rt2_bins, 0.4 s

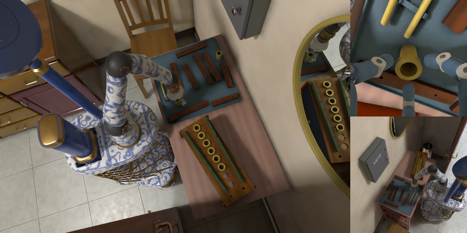R 371 122 71, 1 0 -100, 100 0 1, 47, tips 0 -31 147, 28 16 147, -27 16 146. Base. Camera 341 -434 1400, -1 33 -94, 95 -29 -11

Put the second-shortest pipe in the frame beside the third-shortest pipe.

0 128 128 125 128 128 128 196 128 131 127 124 126 126 132 126 126 128 128 128
